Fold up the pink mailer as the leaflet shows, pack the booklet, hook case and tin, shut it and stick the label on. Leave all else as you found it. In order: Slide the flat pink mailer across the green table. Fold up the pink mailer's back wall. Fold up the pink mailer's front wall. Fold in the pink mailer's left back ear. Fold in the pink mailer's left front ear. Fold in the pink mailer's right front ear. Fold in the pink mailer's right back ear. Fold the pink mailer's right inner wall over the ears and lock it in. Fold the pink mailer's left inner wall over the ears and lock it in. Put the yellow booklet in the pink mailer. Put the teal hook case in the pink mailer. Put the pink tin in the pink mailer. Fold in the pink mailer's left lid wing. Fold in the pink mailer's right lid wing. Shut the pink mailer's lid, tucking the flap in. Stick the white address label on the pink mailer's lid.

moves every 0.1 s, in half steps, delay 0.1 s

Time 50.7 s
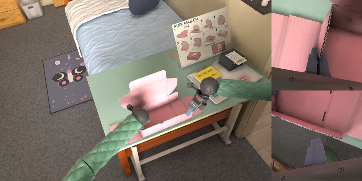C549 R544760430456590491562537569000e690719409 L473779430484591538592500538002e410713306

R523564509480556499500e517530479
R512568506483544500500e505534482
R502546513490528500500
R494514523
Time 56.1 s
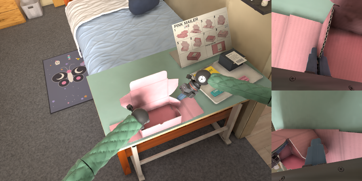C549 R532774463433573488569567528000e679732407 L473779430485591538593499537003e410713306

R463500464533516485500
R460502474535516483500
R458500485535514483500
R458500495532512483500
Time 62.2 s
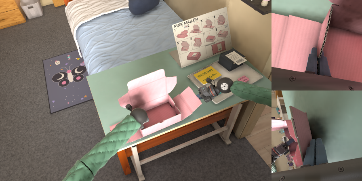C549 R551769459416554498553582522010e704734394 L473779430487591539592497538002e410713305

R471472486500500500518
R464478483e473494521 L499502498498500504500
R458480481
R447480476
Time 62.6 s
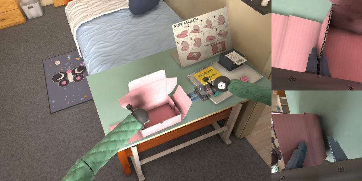C549 R544763457416554498553582522049e701732397 L473779430485591538592499538002e410712306

R440484473
R451484478
R463488482502502499505
R470496484503502498500
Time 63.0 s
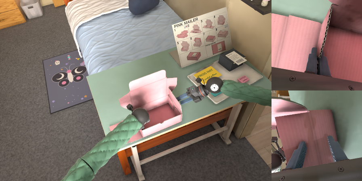C549 R533759452416554498553582522049e694733400 L473779430484591538592500538002e410712307

R469502487505504497512
R473512492509506489500
R478520496515508483500
R482522498519508475500
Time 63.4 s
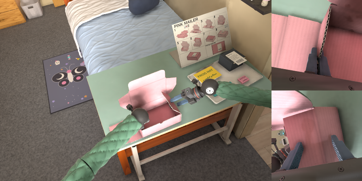C549 R528759450417556502555580523065e690732403 L473779430485591538592499538002e410712307

R487520502520508469492e459476528
R489518502522508468500
R494516502523506467489
R497516502522504465500
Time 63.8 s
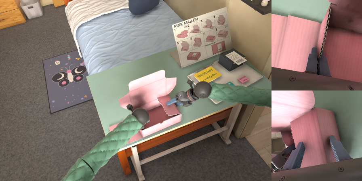C549 R524763451432571517573562530057e683728408 L473779430484591538592500539002e410712307

R495516503524504464493
R499518506524504464500
R499518503523504467495
R502520506520504469500e449484521
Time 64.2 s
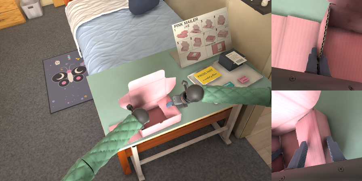C549 R523766452452582532586536536044e674724412 L473779430484591538592500539003e410712307

R501524504520502472497e452486518
R502532506517502476500
R502536503515502480500
R504538502510500483497
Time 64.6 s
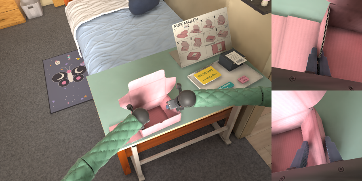C549 R523769453468584544591514538037e665721416 L473779430484591537592501539003e410712307

R503536501505500487500
R502526499503500491500
R503510498501500497485
R507504500
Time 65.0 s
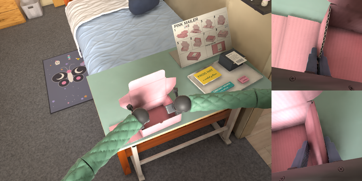C549 R523776454479583551592500538035e661722416 L473779430484591538592500539003e410712307

R511506502499500498490
R515506504499500496490
R515506504499500496490
R509506503501502497491
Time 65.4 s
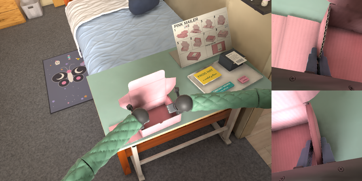C549 R525775454477584550592502539018e663722416 L473779430484591538592500539003e410712307

R506506501501502497493
R503506501501500497494
R502506499499502498495
hold
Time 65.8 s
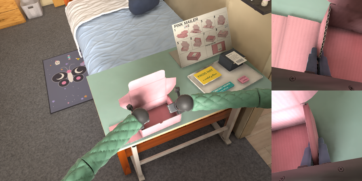C549 R526775454478584550592500539009e664722416 L473779430484591538592500539003e410712307

hold
R502514499500502500509
R502524499e490506500
R502534499
R502542499
R500532500500500500509
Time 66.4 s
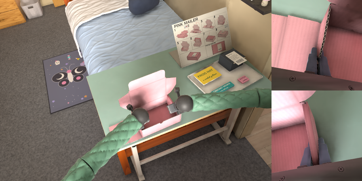C549 R526777454479584550592500538010e663722416 L473779430484591538592500539003e410712307

R501528502
hold
hold
L502498499500500500528
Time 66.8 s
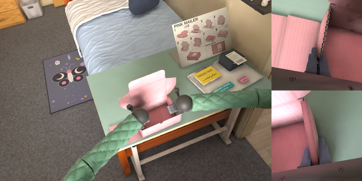C549 R526778454480585548592500539010e663722416 L473779430484591537592500539003e410712307

L502490499
L502458499
L498424497500502500481
L489410491501502497500
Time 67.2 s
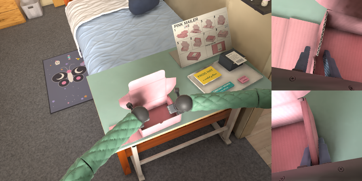C549 R526778454480585548592500539010e663722416 L473773430484591538592500539031e410711307

L479418483504500492500e476464473
L453446474512500475500e461478425
L432478462518500456500e452502378
L415502454523500448500e454510355
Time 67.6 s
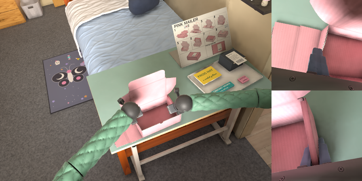C549 R526778454480585548592500539010e662722416 L466759426496590543592486538000e404704298

L415510454524500447500e464508360
L417522457520502448500e476508381
L420532461515506448500
L424536467512508450500
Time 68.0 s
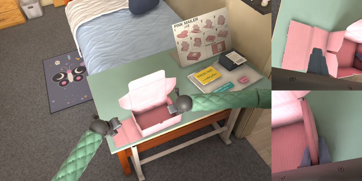C549 R526778454480585548592500539010e663722416 L448761416530578555579447532000e396705268

L426538471510506452500
L437536475509506457500
L449530479508506465500
L468520485504504478500
